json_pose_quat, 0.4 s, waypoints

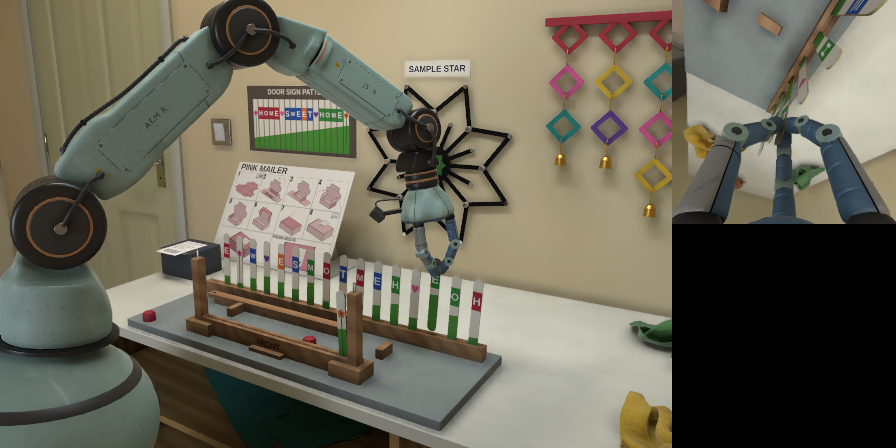R 535 -255 176, 3 -20 -98, 99 14 1, 0, tips 0 -9 146, 6 3 145, -5 3 145. Base. Camera -364 -849 522, 71 66 -24, 68 -73 -2
{"arm": {"position": [0.535, -0.255, 0.176], "rotation": [0.078, 0.653, 0.751, -0.064], "gripper": 0.000, "thumb": [0.000, -0.009, 0.146], "index": [0.006, 0.003, 0.145], "middle": [-0.005, 0.003, 0.145]}, "base": [0.000, 0.000, 0.000]}

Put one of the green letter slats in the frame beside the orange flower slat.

{"arm": {"position": [0.478, -0.219, 0.204], "rotation": [0.084, 0.652, 0.750, -0.072], "gripper": 0.018, "thumb": [0.000, 0.011, 0.133], "index": [-0.017, -0.011, 0.127], "middle": [0.016, -0.011, 0.127]}}
